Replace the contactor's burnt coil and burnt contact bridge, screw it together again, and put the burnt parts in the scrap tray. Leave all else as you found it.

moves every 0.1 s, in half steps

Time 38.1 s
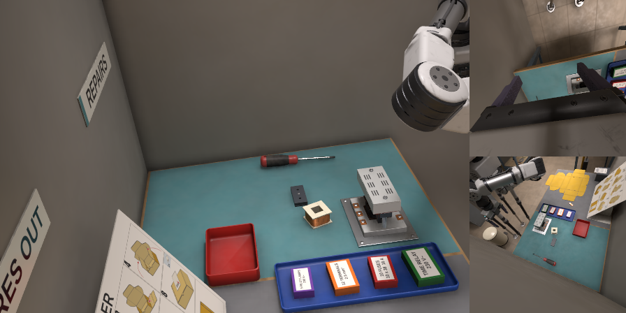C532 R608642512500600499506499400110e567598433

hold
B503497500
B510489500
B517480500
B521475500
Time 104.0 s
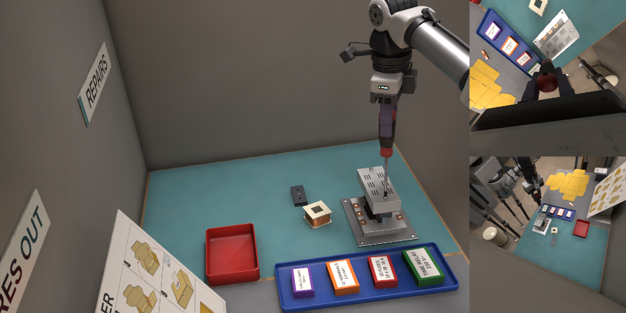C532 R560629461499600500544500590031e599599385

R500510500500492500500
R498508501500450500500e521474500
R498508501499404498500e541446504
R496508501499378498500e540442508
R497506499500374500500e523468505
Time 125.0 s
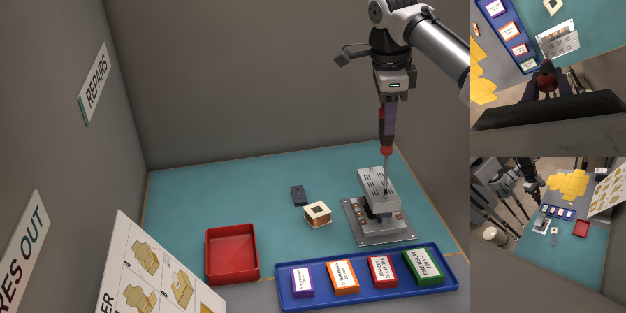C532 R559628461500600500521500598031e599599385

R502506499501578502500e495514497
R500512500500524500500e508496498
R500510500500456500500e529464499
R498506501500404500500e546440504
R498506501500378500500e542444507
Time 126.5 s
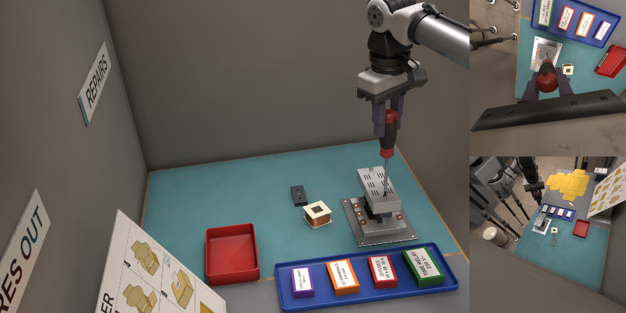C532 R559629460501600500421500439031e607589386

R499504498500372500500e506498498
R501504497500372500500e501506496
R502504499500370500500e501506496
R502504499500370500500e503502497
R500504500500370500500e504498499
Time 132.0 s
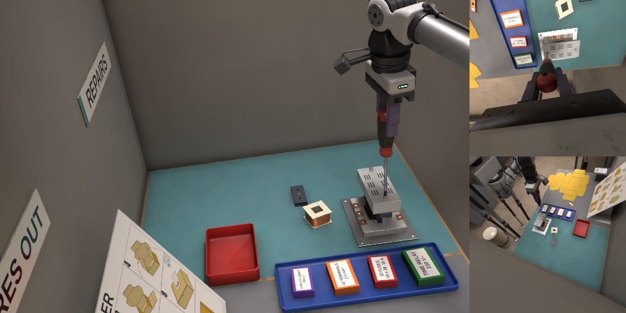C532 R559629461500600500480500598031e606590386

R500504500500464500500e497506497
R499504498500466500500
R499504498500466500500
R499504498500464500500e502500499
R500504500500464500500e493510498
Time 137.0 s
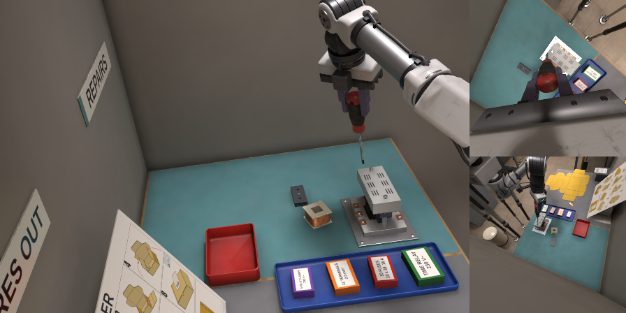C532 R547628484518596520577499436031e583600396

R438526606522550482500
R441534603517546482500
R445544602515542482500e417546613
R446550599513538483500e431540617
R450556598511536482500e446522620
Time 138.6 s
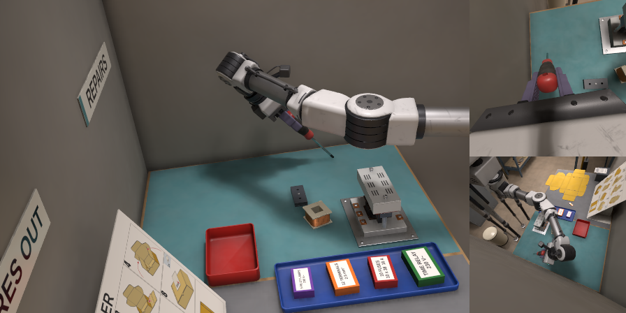C532 R521662535560579511519500402031e551625467

R482516495498500507509
R464534493496500514500
R451556491495500525500e499498504
R444574489494500533509
R446576490494500533500
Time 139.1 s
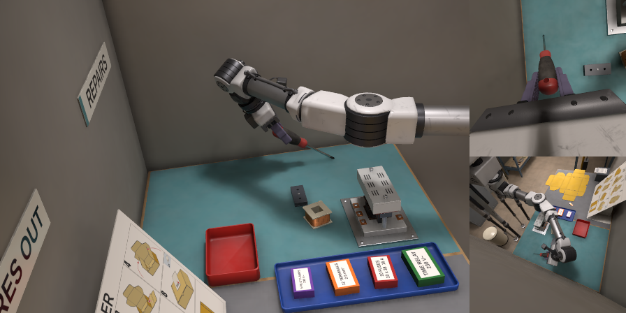C532 R512672534548587509518500402032e551626468

R455576491493500532500
R468566493494500527500
R480554496497500522500
R487542498497500518500
R489536499499500515500
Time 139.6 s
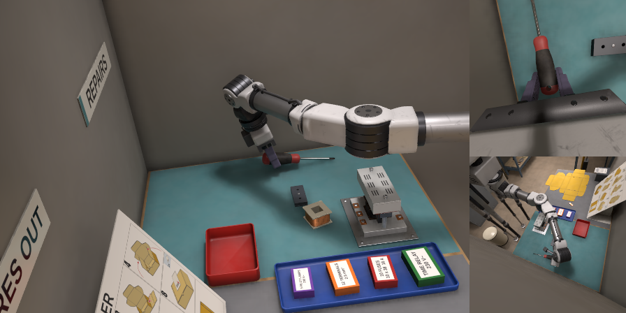C532 R504688532528596505518500402032e550630464

R494532500498500513500e498502486
R496528499499500511500e499500485
R497516499
hold
R500500500498500501500
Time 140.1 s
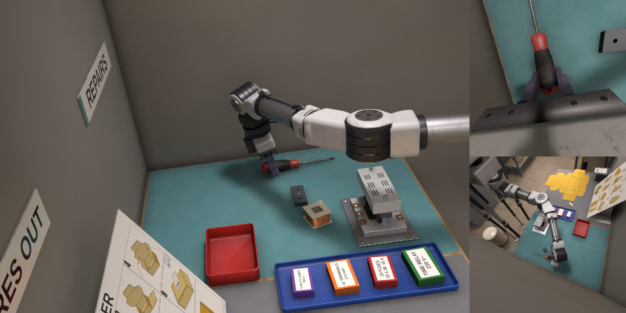C532 R503694532521598505518501402032e550631461

hold
R500500500500500500520
hold
hold
hold
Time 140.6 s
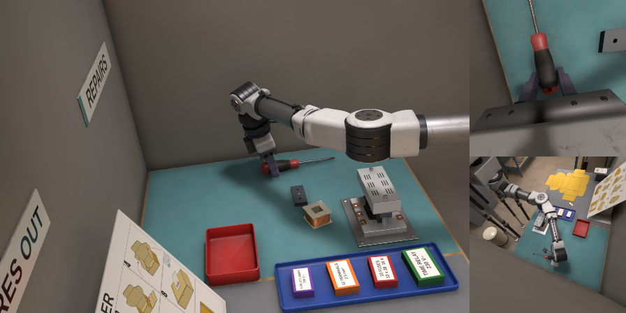C532 R503694532521598504518500402046e550631461

hold
hold
hold
hold
R500474500
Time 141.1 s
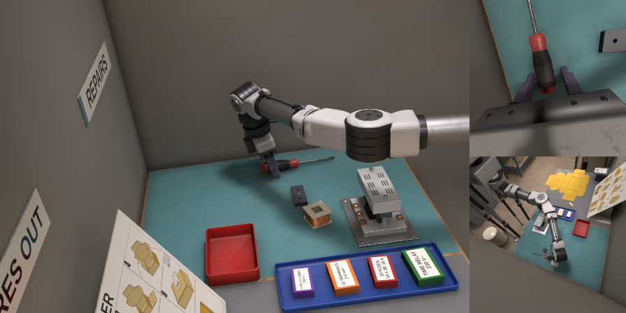C532 R503693532521598504518500402052e550631461

R502448499500500500522
R505424496498498501500
R511414488498492501500e503454478
R528404470499478503500e507440439
R548404447499462504500e512438401
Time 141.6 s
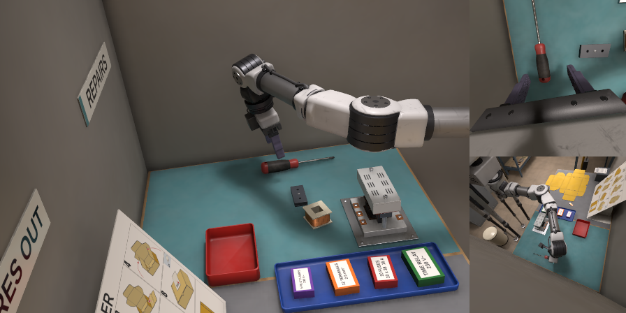C532 R506675529519598505525500403074e551621456

R568426425498448507500e526442367
R582456410496438508500
R590482401496432506500
R593494398494430506500e564460366
R593500398493428504500e574456377
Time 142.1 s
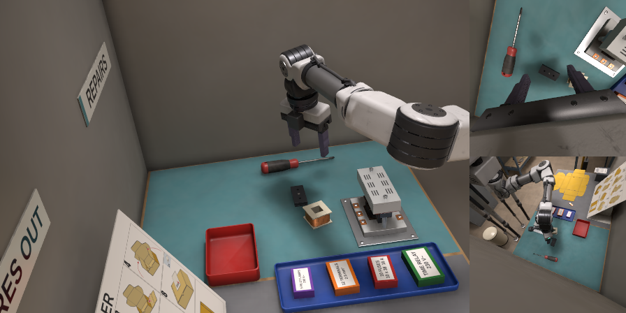C532 R529664504506599508575501434074e562608421

R595500396492428502500e583452391
R595500396492428502500e590452401
R593502398490430501500e588474408
R586502407492436501500e581498419
R575500419494446500500e577498433
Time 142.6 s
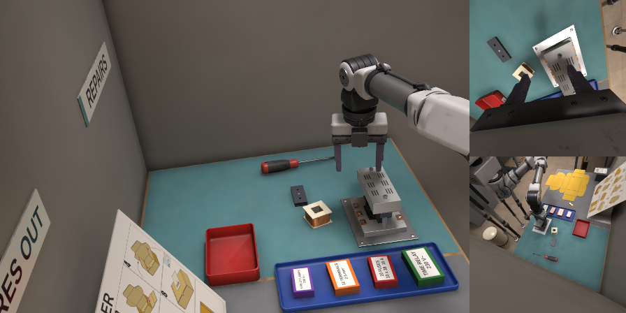C532 R552664479500600503599501488074e584600396

R557500437493458498500
R539500458495470497500
R520500479497484499500
hold
hold
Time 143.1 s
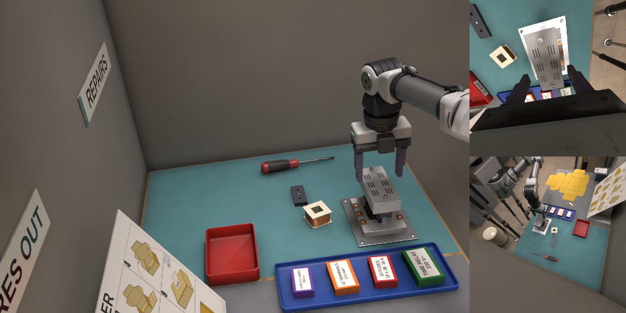C532 R559664472500600500600500506074e594598389

hold
R500518500
R501534502
R501540502
R501534502
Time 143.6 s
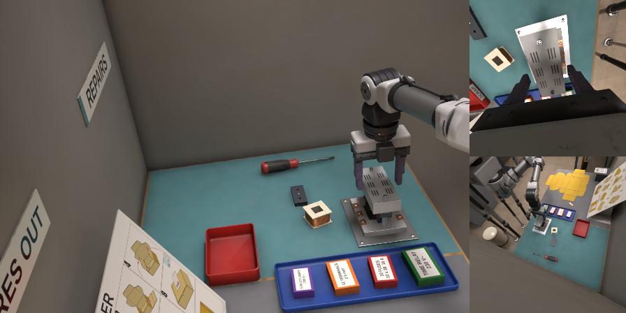C532 R559670472500600500600500506074e592600389

R500528500
R500524500
R500516500
hold
hold
R502498499500500500479
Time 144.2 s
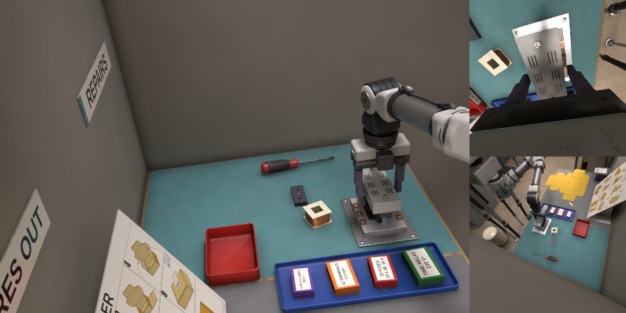C532 R559674472500600500600500506074e591602389

hold
R500500500
hold
hold
hold
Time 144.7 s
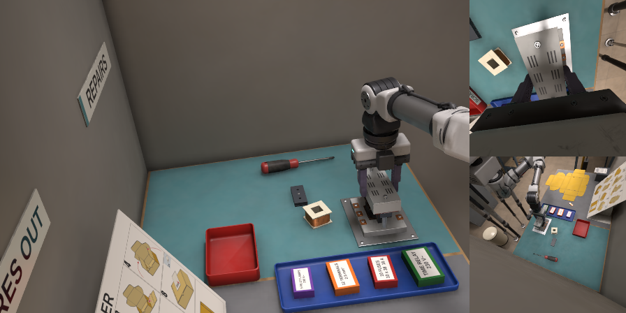C532 R559674472500600500600500506058e591602388

hold
R500500500500500500495
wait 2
R500498500
R500494500
R500490500
R500490500
R500492500
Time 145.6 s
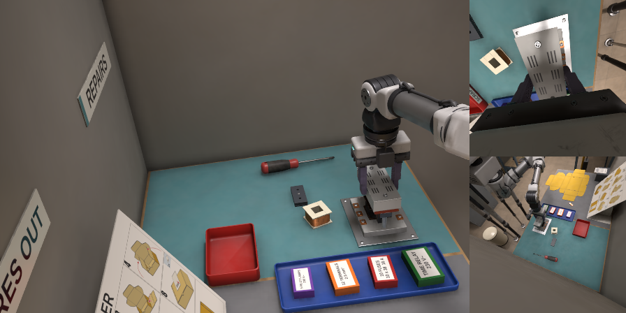C532 R559673472500600500600500506058e592602389

hold
hold
hold
R500474500
R499446503
R498422513500504500500e506464513
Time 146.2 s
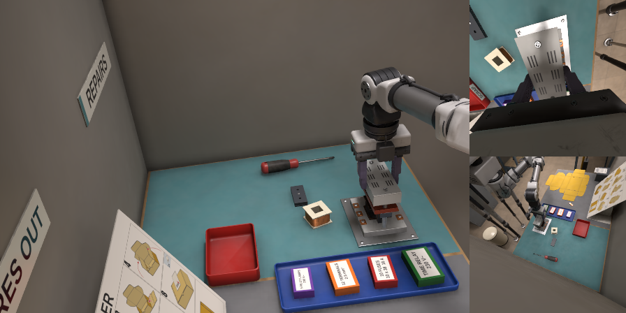C532 R559667472500600500600500506058e593600389

R496416533500510500500e488460529
R488438573500518500500e451466556
R483470609500526500500e406500581
R480496626500530500500e387526600
R481508628500530500500
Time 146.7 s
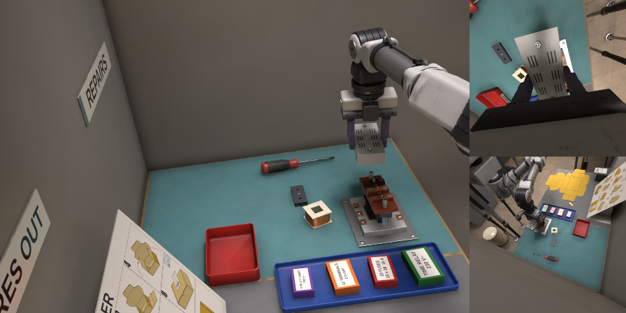C532 R556655492500600500599500488058e577596404

R481534617500528500500
R485562602500524500500
R489594564502516499500
R493614532503508501500e469550529
R498614507e482548508
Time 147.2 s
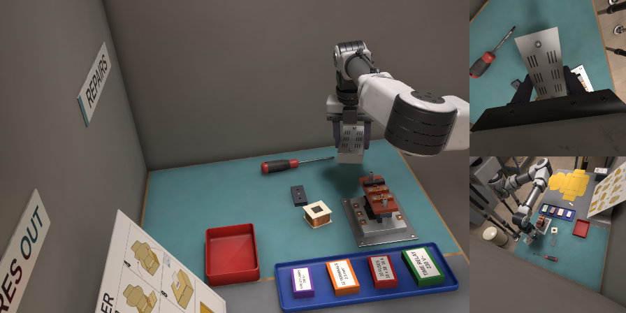C532 R552673513501600500596499471058e561605424

R500598500e489528506
R499572498e494516506
R499548498e496512506
R502524499
R502508499
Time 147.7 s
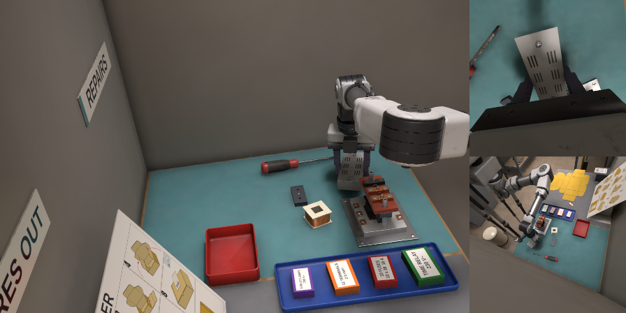C532 R552690513500600500596500471058e559611426

hold
hold
R500500500
R500504500
R500508500
R498510501
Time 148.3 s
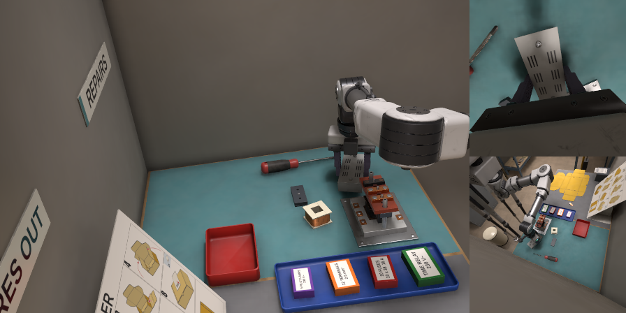C532 R552691513500600500596500471058e559611426

R498510501
R500510500
R500510500
R500510500
R500500500
